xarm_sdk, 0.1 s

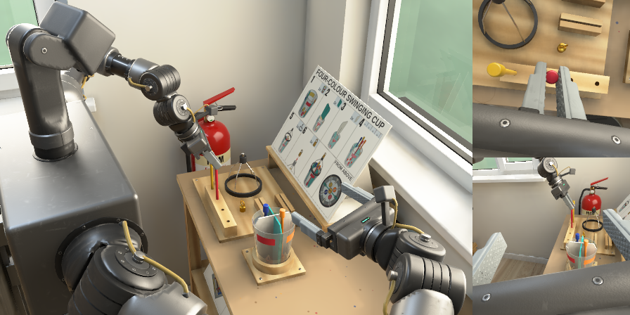R 474 -137 367, -14 99 -7, 98 15 14, 110. L 484 391 161, 51 -11 -85, -21 -98 0, 13. Base. Camera 0 -780 947, 36 77 -52, 90 -43 -2
right.set_servo_cartesian([473.7, -137.3, 367.3, 117.4, -81.2, 161.0])
right.set_gripper_position(850)
left.set_servo_cartesian([484.5, 390.8, 160.7, -179.8, -31.7, -12.2])
left.set_gripper_position(99)
base.move(0.0, 0.0, 0.0)

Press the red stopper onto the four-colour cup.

right.set_servo_cartesian([473.9, -137.5, 367.1, 117.4, -81.2, 161.0])
left.set_servo_cartesian([484.6, 390.5, 160.7, -179.8, -31.7, -12.2])
left.set_gripper_position(4)
